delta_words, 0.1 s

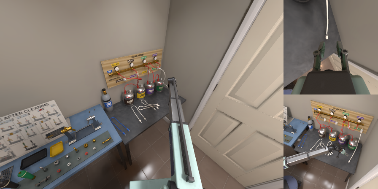R 387 681 983, 33 79 51, 83 -50 24, 36. Head -4 38. Camera 865, 0 62 79, 100 0 0

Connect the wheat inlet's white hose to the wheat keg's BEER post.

R right 15 down 52 near 3 tipnear 5 cw 6 tipleft 4 E499500
